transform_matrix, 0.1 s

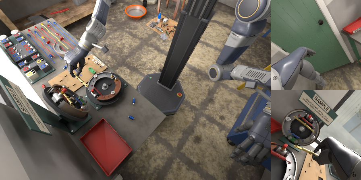R 568 -307 121, 36 -6 -93, 92 -13 37, 0, tips 14 40 124, 16 59 125, 7 45 63, -10 43 56, -22 41 51. L 442 404 164, 29 0 -96, -96 0 -29, 96, tips 15 12 123, 21 -106 124, 4 -106 125, -13 -107 122, -28 -104 102. Base. Camera 700 138 640, -40 -27 -88, -59 81 2
right matrix: 0.141 0.921 0.364 0.568 0.990 -0.130 -0.055 -0.307 -0.004 0.368 -0.930 0.121; gripper: 0.000; thumb: 0.014 0.040 0.124; index: 0.016 0.059 0.125; middle: 0.007 0.045 0.063; ring: -0.010 0.043 0.056; little: -0.022 0.041 0.051
left matrix: 0.002 -0.956 0.294 0.442 -1.000 -0.003 -0.001 0.404 0.002 -0.294 -0.956 0.164; gripper: 0.096; thumb: 0.015 0.012 0.123; index: 0.021 -0.106 0.124; middle: 0.004 -0.106 0.125; ring: -0.013 -0.107 0.122; little: -0.028 -0.104 0.102
base: 0.000 0.000 0.000

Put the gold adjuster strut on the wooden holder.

right matrix: 0.141 0.918 0.370 0.589 0.990 -0.132 -0.050 -0.354 0.003 0.373 -0.928 0.121; thumb: 0.017 0.056 0.118; index: 0.019 0.043 0.119; little: -0.021 0.041 0.051
left matrix: 0.002 -0.956 0.294 0.442 -1.000 -0.003 -0.001 0.404 0.001 -0.294 -0.956 0.164
